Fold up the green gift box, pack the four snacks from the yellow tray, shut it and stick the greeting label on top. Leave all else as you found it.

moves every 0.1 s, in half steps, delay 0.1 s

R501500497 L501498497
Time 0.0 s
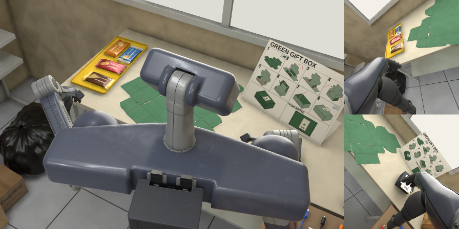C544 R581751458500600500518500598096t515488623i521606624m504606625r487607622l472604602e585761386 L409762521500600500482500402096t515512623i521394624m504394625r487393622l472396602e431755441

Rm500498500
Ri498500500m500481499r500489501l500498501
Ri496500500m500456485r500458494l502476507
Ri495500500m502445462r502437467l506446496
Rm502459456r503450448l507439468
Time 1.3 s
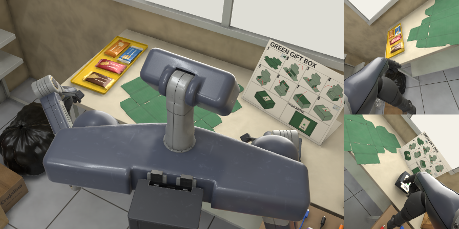C544 R581752458500600500518500598071t515488623i515605624m506544575r490539568l479538561e585761386 L409762521500600500482500402091t515512623i519395624m504417622r487410622l472403606e431755441

Lm502541456r503551448l507561468
Rr500501499l500501499 Li498500500m502517469r502523457l505538455
Ll501511465
Rr500501499 Lm500501494l500500486
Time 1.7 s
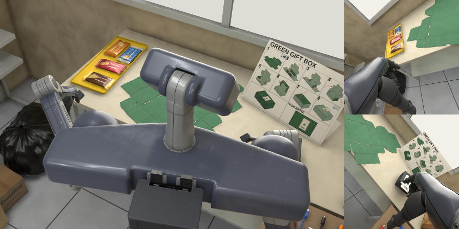C544 R581752458500600500518500598071t515488623i515605624m506544575r490540567l479539560e585761386 L409762521500600500482500402071t515512623i516395624m506456579r490461571l479462566e431755441

Lm500500496r500500498l501500497
R500500500500498500500 Lr500500498l501500498
R496502506499490498500 Lr500500498
R491506515498476496500e527490501 Lr500500498
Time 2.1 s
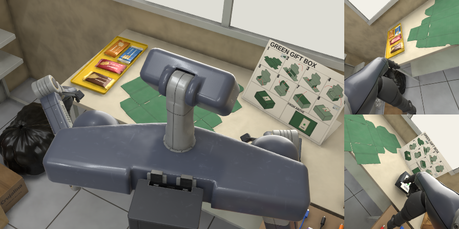C544 R580752459501600500514500599071t515488623i515605624m506544575r490540567l479539560e586761386 L409762521500600500482500402072t515512623i515395624m506456575r490461569l479462562e431755441

R487512524498462496500e543482502 Ll500500499
R482514533498452496500e558474506
R478514539499444498500e569464512 Lr500499499l500499499
R474512540500438500500e575456519
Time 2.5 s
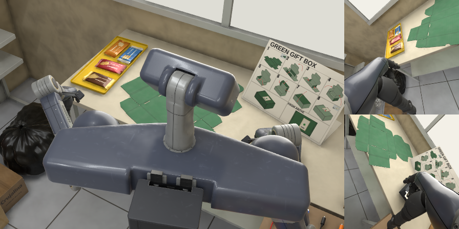C544 R577755466504600499480502598071t515488623i515606624m506544575r490540567l479539560e598755388 L409762521500600500482500402072t515512623i515395624m506456575r490461567l479462561e431755441

R474506540502438504500e575448525 Lr500499499
R476496544503444507500e574442532
R481488544507450510500e567438535
R482480543509456511500e558440535
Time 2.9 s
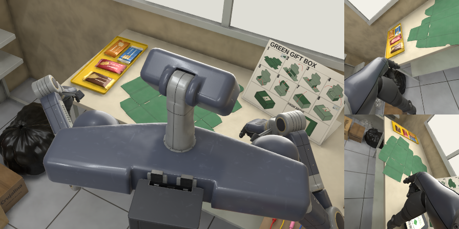C544 R571755476500600501441499581071t515488623i515606624m506544575r490540567l479539560e614743395 L409762521500600500482500402072t515512623i515395624m506456575r490460567l479461560e431755441

R486474542509466511500e546442534
R490470535509476511500e536450530
R493474528509484509500e525462521
R495482518507490506500e516476515
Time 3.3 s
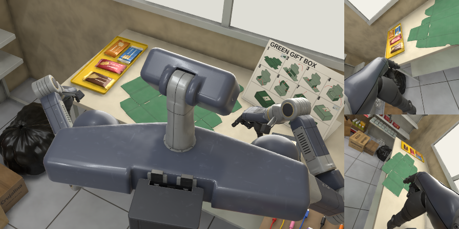C544 R568749484492599506426490567071t515488623i515606624m506544575r490540567l479539560e623731401 L409762521500600500482500402072t515512623i515395624m506456575r490460567l479461560e431755441

R497490508e505490506 L499498498
Re501498502
hold
hold
R501500497
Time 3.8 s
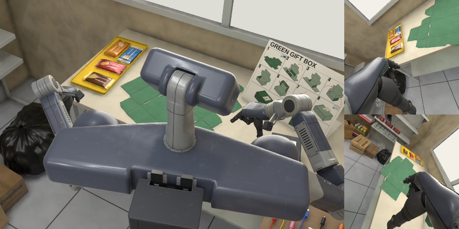C544 R568748485491599508425488565071t515488623i515606624m506544575r490540567l479539560e623730402 L409762521500600500482500402072t515512623i515395624m506456575r490460567l479461560e431755441

hold
hold
R500500496
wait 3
L502496499
L506490504503502501500
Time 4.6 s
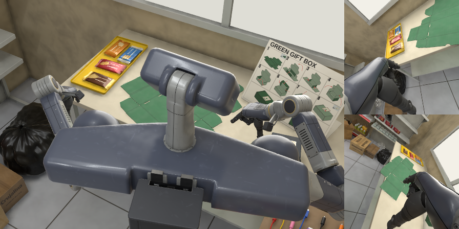C544 R568748485491599508425488565071t515488623i515606624m506544575r490540567l479539560e623730402 L409762521500600500482500402072t515512623i515395624m506456575r490460567l479461560e431755441

L511476510508506503500e489496501
R501498497 L521462517513510505500e480492500
L532450521516514506500e476488500
L543442522519520507500e472486502
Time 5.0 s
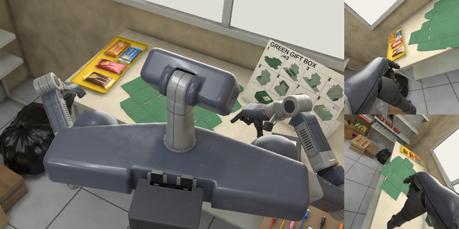C544 R568748485491599508425488565071t515488623i515606624m506544575r490540567l479539560e623730402 L413756525497600507477506403072t515512623i515395624m506456575r490460567l479461560e427753441

L558436520521524508500e465482501
L570436514520528506500e460480499
L581442505518532505500e456476496
L591452491514534507500e453472493
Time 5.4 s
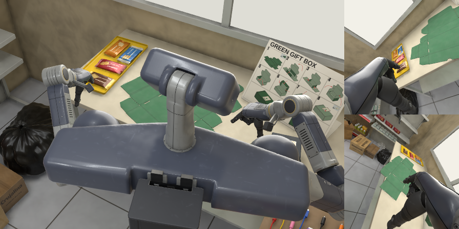C544 R568748485491599508425488565071t515488623i515606624m506544575r490540567l479539560e623730402 L426742529494597522458518411072t515512623i515394624m506456575r490460566l479461560e419749441

L598466479511536504500e451470489
L601484465505538502500e452470487
L598500450500538500500e453468484
L592512438495536498500e456468481
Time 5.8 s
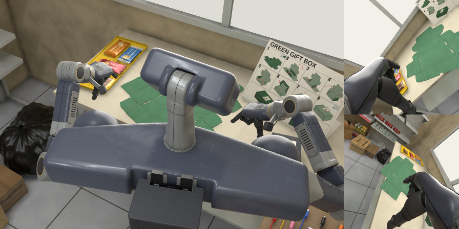C544 R568748485491599508425488565071t515488623i515606624m506544575r490540567l479539560e623730402 L448737525498596529435520427072t515512623i515394624m506456575r490460566l479461560e408742438

L582522429488534497500e459468482
L571528425485530496500e463468482
L560530424482526495500e467470482
L548530427482522495500e472474482
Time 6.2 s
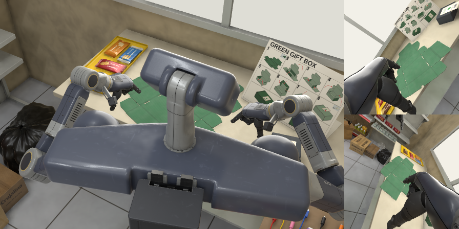C544 R568748485491599508425488565071t515488623i515606624m506544575r490540567l479539560e623730402 L465742510505598520419516443072t515512623i515394624m506456575r490460566l479461560e400735433

L535526438482516495500e478478486
L525520449485512496500e484484490
L516512464489508496500e490488492
L509506481495504498500e494494496
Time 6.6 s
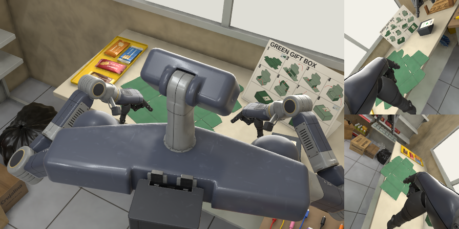C544 R568748485491599508425488565071t515488623i515606624m506544575r490540567l479539560e623730402 L473747497510599507414512451072t515512623i515394624m506456575r490460566l479461560e396731430

L503502492
hold
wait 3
L498498496
hold
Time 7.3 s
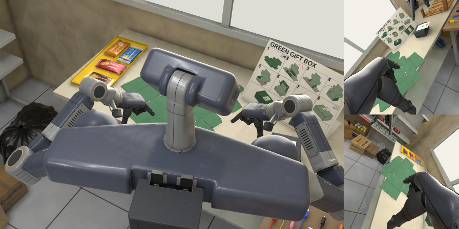C544 R568748485491599508425488565071t515488623i515606624m506544575r490540567l479539560e623730402 L474748495511599506413512452072t515512623i515394624m506456575r490460566l479461560e396731430

hold
R499522498501498502500t500502500i500499500 L499522498t500498500i500501500
R499542498t500510501i500491501 L501542497t500490501i500509501
R499532498t500513501i500488501 L501532497t500487501i500512501
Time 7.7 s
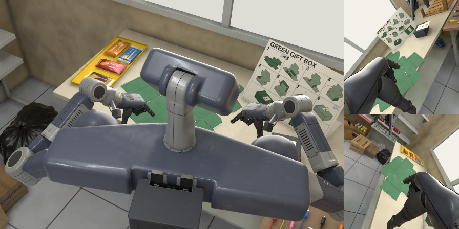C544 R568751485490599508425488565069t515489623i515604624m506544575r490540567l479539560e622733400 L474751495511599506413512452069t515511623i515396624m506456575r490460566l479461560e397734428

Rt500513499i500484495 Lt500487499i500516495
Rt500512493i500486489 Lt500488493i500514489
Rt500513485i500486484 Lt500487485i500514484
Rt501511485i501489488 Lt501489485i501511488
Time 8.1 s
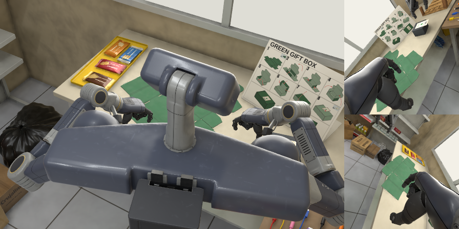C544 R568754485490599508425487565041t515507620i516583617m506544575r490540567l479539560e621734400 L474754495511599506413512452041t515493620i516417617m506456575r490460566l479461560e398735427

Rt501511489i501490494 Lt501489489i501510494
Rt500503497i499500500m500500499r500500499l500500499 Lt500497497i499500500m500500499r500500499l500500499
R499498498t501514495i502489496m500500497r500500497l500500498 Lt501486495i502511496m500500497r500500497l500500498
Rt500503499i501496499m500499500r500500499l500500499 Lt500497499i501504499m500500499r500500499l500500499
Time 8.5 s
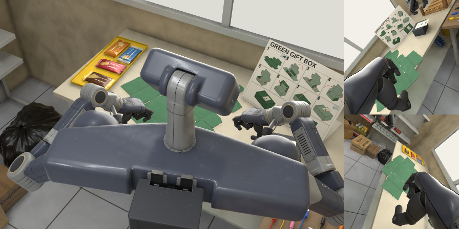C544 R568754485490599508425487565025t516518607i516574609m506544574r490540566l479539560e621734400 L474754495511599506413512452025t516482607i516426609m506456574r490460566l479461559e398735427

Rt501510497i502489496m500500499r500500498l500500499 Lt501490497i502511496m500500499r500500499l500500499
Rt500497501i499504501m500500501r500500501l500500501 Lt500503501i499496501m500500502r500500502l500500501
Rt500498501m500500501 Lt500502501r500500501
B500502499
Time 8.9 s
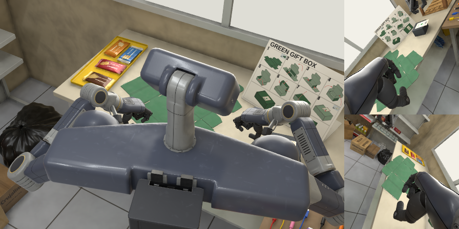C544 R568754485490599508425487565015t517525606i517568606m506544573r490540565l478539559e621734400 L474754495511599506413512452015t517475606i517432606m506456574r490460566l478461559e398735427

Rr500500501 B501506496
R499498498 Ll501500500 B503513491
B505520486
B507527481
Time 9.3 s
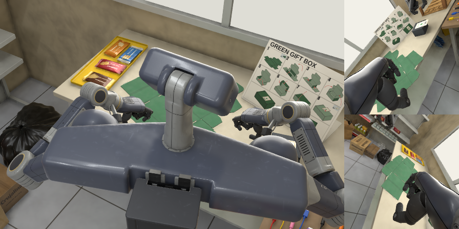C544 R567754485490599508426487566019t517523606i517571607m506543574r490540566l478539559e617734399 L473754497510599506412512453020t517477606i517429607m506456574r490460566l479461559e394735432

B508533476
B510539472
B511544468
B513549465
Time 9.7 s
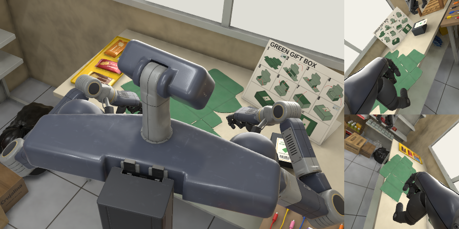C544 R560754487491599509431487572019t517523606i517571607m506543574r490540566l478539559e602734397 L467754506511599505409512460020t517477606i517429607m506456574r490460566l479461559e383735448

B514554461
B516558458
B516562456
B517565454
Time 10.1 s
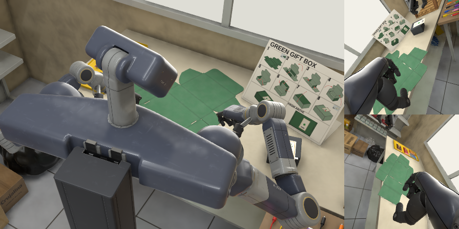C544 R550754491492599510441487579019t517523606i517571607m506543574r490540566l478539559e580734396 L460754520511599504405512472020t517477606i517429607m506456574r490460566l479461559e369735475

B518567452
B519568451
B519568451
B518569451
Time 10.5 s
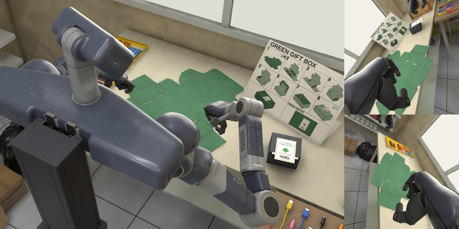C544 R538754497494599511453487587019t517523606i517571607m506543574r490540566l478539559e554734399 L453754540512599502402512486020t517477606i517429607m506456574r490460566l479461559e357735508

B518568451
B518567451
B518565453
B517563455
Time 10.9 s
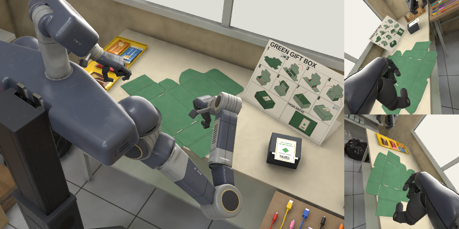C544 R527754505496599512466487593019t517523606i517571607m506543574r490540566l478539559e528734405 L449754560512599500401512501020t517477606i517429607m506456574r490460566l479461559e350735542

B516560457
B515556460
B514552463
B512547466
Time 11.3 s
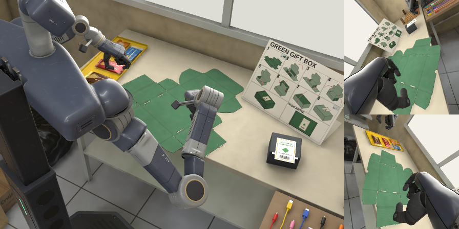C544 R518754513497599512478488597019t517523606i517571607m506543574r490540566l478539559e508734414 L449754577512599498402512513020t517477606i517429607m506456574r490460566l479461559e348735571

B510542470
B509536475
B507529479
B505523483
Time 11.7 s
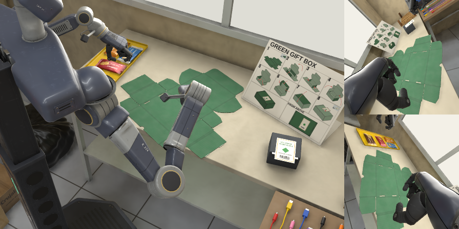C544 R513754519498599512487488598019t517523606i517571607m506543574r490540566l478539559e495734420 L449754589512599497403512522020t517477606i517429607m506456574r490460566l479461559e348735591

B504517488
B503510493
hold
hold
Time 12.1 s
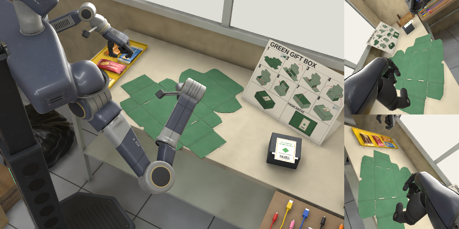C544 R512754521499599512490488599019t517523606i517571607m506543574r490540566l478539559e491734422 L450754594512599497404512525020t517477606i517429607m506456574r490460566l479461559e349735596

hold
hold
hold
hold
